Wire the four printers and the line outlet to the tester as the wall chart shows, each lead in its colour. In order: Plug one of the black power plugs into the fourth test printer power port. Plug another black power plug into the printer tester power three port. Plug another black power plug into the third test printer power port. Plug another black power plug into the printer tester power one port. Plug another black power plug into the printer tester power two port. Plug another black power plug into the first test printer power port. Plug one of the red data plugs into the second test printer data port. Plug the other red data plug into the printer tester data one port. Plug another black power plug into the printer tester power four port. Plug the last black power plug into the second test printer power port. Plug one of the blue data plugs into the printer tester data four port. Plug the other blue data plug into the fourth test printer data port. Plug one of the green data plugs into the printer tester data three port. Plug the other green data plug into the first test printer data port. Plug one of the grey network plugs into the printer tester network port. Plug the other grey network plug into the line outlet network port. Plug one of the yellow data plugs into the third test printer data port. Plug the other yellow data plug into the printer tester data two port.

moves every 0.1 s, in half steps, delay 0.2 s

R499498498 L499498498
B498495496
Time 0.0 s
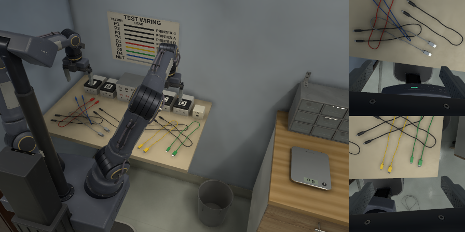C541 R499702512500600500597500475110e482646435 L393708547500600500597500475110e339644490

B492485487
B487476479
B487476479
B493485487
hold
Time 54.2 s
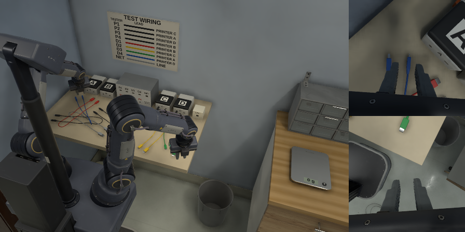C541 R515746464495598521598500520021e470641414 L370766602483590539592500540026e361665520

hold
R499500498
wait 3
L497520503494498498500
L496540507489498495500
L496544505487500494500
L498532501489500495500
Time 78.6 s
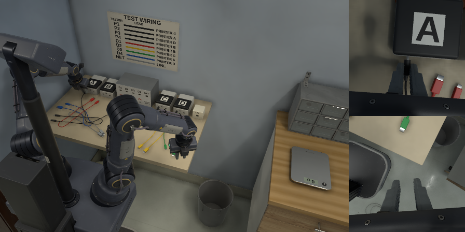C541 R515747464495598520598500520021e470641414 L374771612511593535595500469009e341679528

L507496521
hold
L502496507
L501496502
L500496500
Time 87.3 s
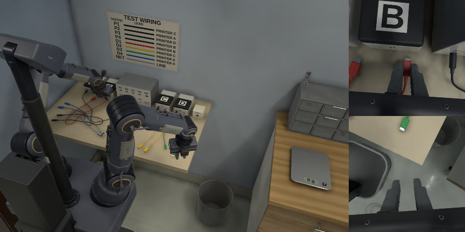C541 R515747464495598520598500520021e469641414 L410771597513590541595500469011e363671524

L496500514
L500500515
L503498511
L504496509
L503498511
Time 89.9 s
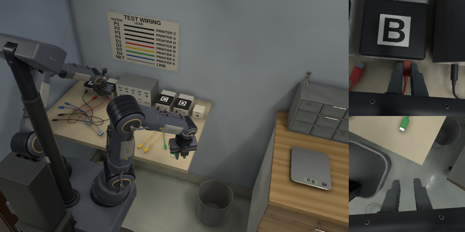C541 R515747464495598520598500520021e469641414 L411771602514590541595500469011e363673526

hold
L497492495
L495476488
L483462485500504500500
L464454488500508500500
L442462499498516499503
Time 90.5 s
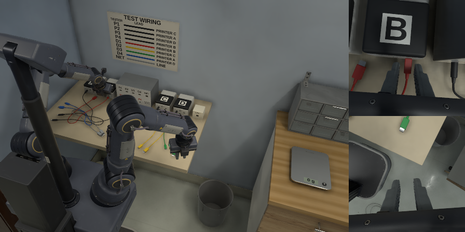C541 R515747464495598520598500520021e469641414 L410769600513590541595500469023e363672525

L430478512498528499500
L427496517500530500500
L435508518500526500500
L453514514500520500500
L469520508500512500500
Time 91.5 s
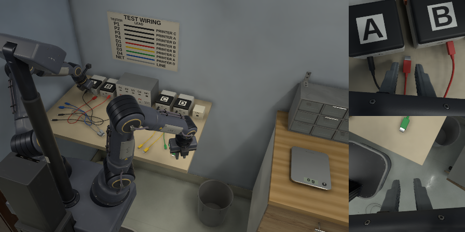C541 R515747464495598520598500520021e469641414 L387766604524590535583500444026e338675524

hold
L501500498
hold
L501498498
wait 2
L500516500
L502532501
L502540501
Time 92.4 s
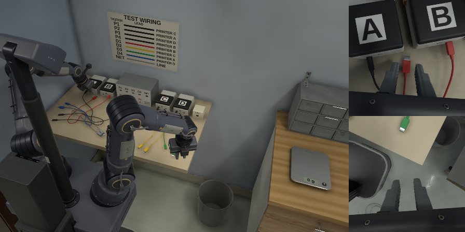C541 R515747464495598520598500520021e469641414 L388766604524590535583500444026e339675524

L501538498
L501530498
L499520498
hold
L499502498
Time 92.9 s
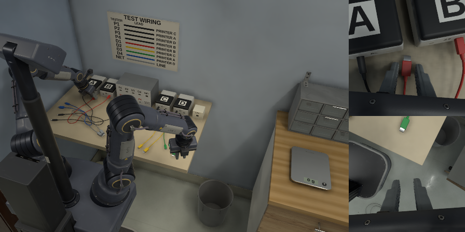C541 R515747464495598520598500520021e469641414 L388775604524590535583500444026e340679527

hold
L499502498499500502474
hold
hold
hold
hold
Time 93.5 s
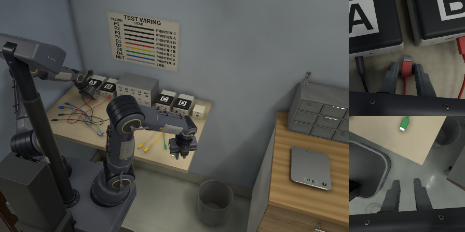C541 R515747464495598520598500520021e469641414 L389776604524590535583500444021e341679528

hold
L498502499
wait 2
L498486499
L501468498
L510444494500496500500
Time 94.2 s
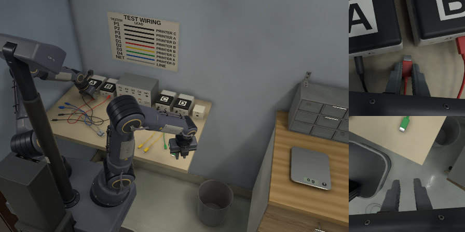C541 R515747464495598520598500520021e469641414 L388776604524590535583500444015e341679528

L520430489500492500500
L536422483500490500500e517460476
L549420478500486500500
L564436470500482500500
L578454463500482500500
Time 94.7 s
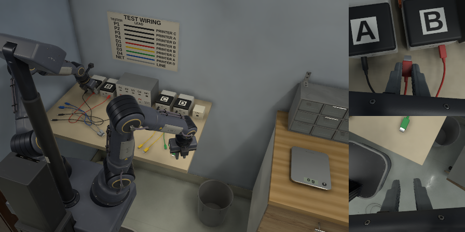C541 R515747464495598520598500520021e469641414 L393762602522591536586500448015e343671523

L585472461500482500500
L587486462500482500500
L580498466500486500500
L572504472500490500500
L559512481500494500500
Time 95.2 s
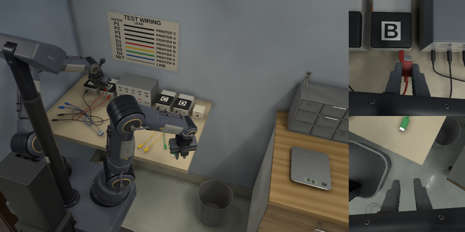C541 R515747464495598520598500520021e470641414 L413751593515591539593500463015e358663517

L543518493501496498500
L525520501
L511518505
L503508505
L499502502
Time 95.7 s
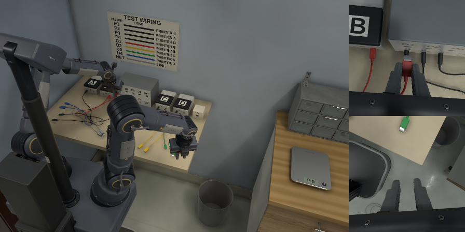C541 R515747464495598520598500520021e470641414 L428754590513591540595500469015e370665518

hold
hold
L496500505
L497500512
L499498512
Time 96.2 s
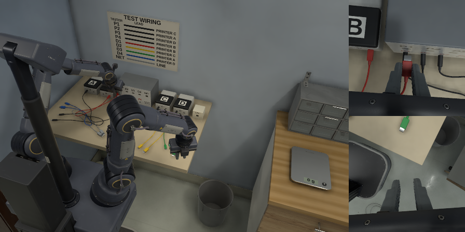C541 R515747464495598520598500520021e470641414 L428756591514591540595500469015e371666519

L501496513502500501500
L503498511
L505500512
L505498514
L504498518
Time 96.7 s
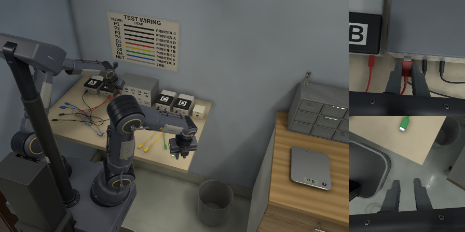C541 R515747464495598520598500520021e470641414 L429756594513590541595500469015e372668521

L504498518
L504500516
L500498506
L499500502
L499500498
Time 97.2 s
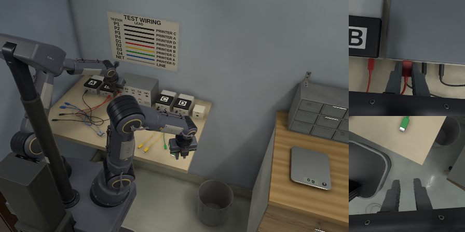C541 R515747464495598520598500520021e470641414 L429756596513591540595500469015e372670522

L497498497
hold
hold
hold
hold
L497498495
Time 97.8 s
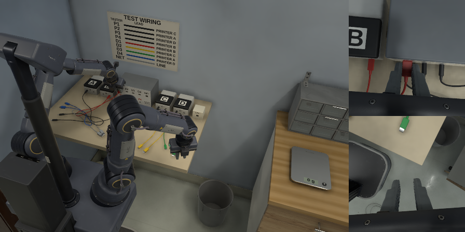C541 R515747464495598520598500520021e470641414 L429756596513590541595500469015e372669521

L495498495
hold
hold
L495498495498500499512
hold
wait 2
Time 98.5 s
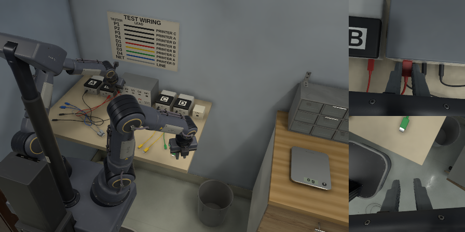C541 R515747464495598520598500520021e469641414 L429756596514590541595500468015e372668521

R490500506500498500493 L495490495
R476502518500496500500 L493476488
R458504532502494499500 L481462472
R440506546502490499500 L461458452499504502500
R424508558504484501500 L438464438497508503500
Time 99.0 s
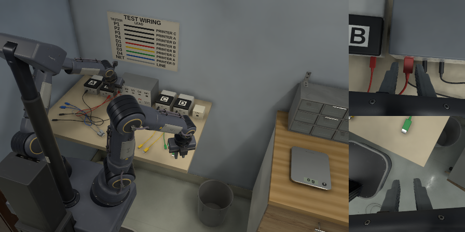C541 R513747466495598520598501522016e470641414 L428754594514590541595500469027e370667520

R413510568505480504500 L424478430493512502500e423460456
R405510576506476502500 L411490422491516502500e414464452
R405510574506474502500 L409498421491518504500e419470447
R405512576505472504500 L408498419491520504500e423472442
R407512574507472504500 L410500420490522506500
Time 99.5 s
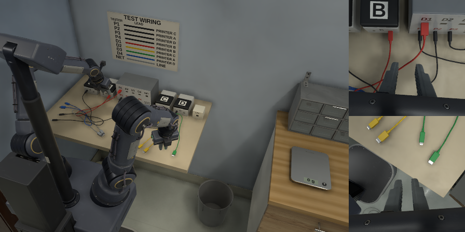C541 R495749480492597522594500534014e475642414 L414747580515592537593500462027e354655508

R405510576507470504500 L410500420490524506500
R405510576507468504500e579538584 L410500420490524506500
R405510574507468506500 L409498421490522506500
R405512576507468506500 L408498419490522506500
R408512572507470506500 L411500422492522506500
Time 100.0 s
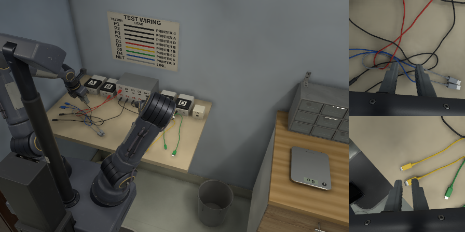C541 R470753501483596523581500558014e495649430 L390747558518595527583500444027e336648490

R405512574505468505500 L411500424492520506500
R407510574505468505500 L418500428494516507500
R410510573505472505500 L431498440495510505500
R409512575505472505500 L443498449497508503500
R407512574505474505500 L455498461498506501500
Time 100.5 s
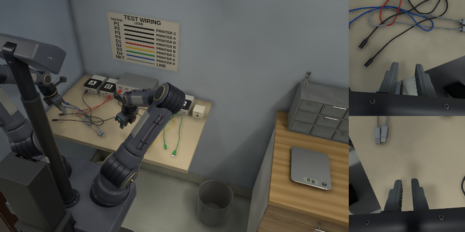C541 R444756522472594521560501580014e501661460 L366747538517597517571500429027e332644467

R415512570505478505500 L470500473
R418514567503480503500
R430516558503484503500
R444518547503488503500e467548553 L501498498
R459522535501492502500
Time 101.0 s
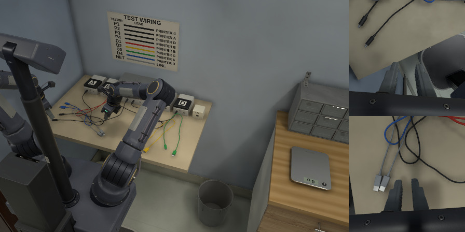C541 R417760543462591515538501593014e491675486 L354747527516598514567500426027e333643457

R473524524501496502500
R486518513502498501500
hold
hold
hold
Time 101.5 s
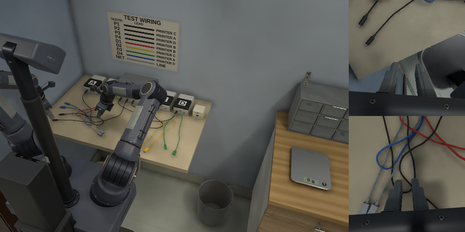C541 R406766552460591513531500595014e484684496 L354747527516598514567500426027e333643457

hold
hold
R503498497 L502500499
hold
R502498499
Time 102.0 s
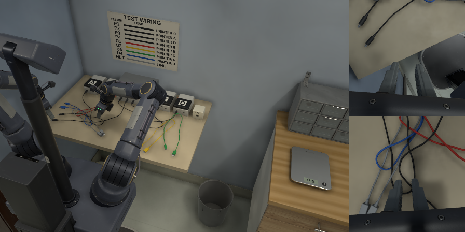C541 R406766552460591513531500595014e484684496 L354747527516598514567500426027e333643457

hold
R501498498
R498500499
R491508512496500491500
R484520522495500482500
R481534524494500478500
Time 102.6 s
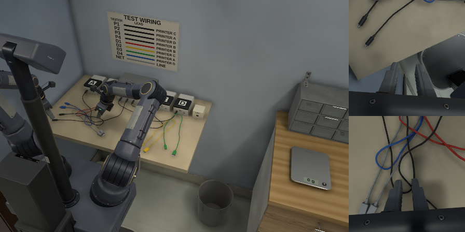C541 R406766553460591513531500595014e484684496 L354747528516598514567500426027e333643457

R485540517493500479500 L501498498
R494534507497500487500
R500524500
R501512498
hold
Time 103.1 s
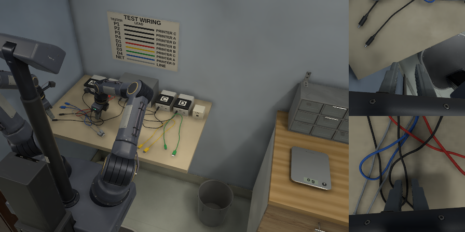C541 R402775558475597508531500595014e470689503 L354747528516598514567500426027e333643457

hold
R503498497500500500485
hold
hold
R501498498
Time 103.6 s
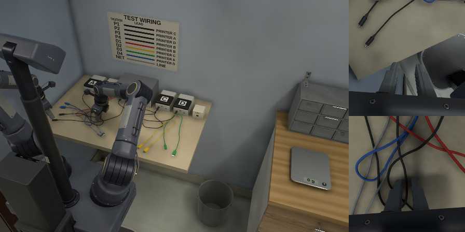C541 R403776558476597508531500595014e469690503 L354747528516598514567500426027e333643457

hold
hold
R503498497
R512492495
R525486490
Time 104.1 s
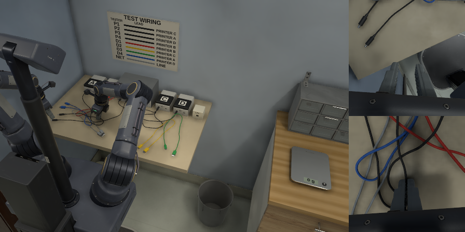C541 R403776558476597508531500595002e469689503 L354747528516598514567500426027e333643457

R540486484
R547492480
R552496477
R552498477
R552498477
